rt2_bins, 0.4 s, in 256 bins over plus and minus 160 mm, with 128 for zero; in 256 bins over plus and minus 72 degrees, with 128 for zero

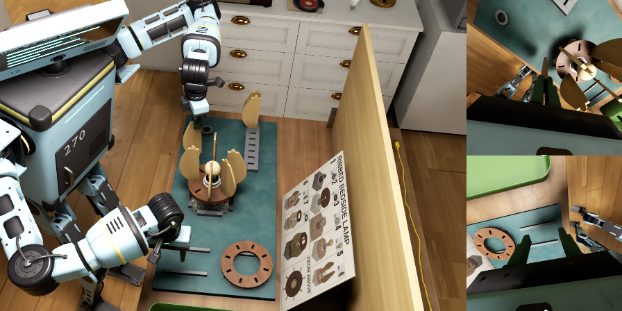R 486 -188 161, 0 1 -100, -93 -36 -1, 56. L 356 207 261, 0 0 -100, 72 -70 0, 5. Base. Camera 860 -719 1282, -25 62 -74, 91 42 5

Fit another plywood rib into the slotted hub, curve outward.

0 128 128 128 128 128 128 126 100 50 134 128 128 144 255 128 128 128
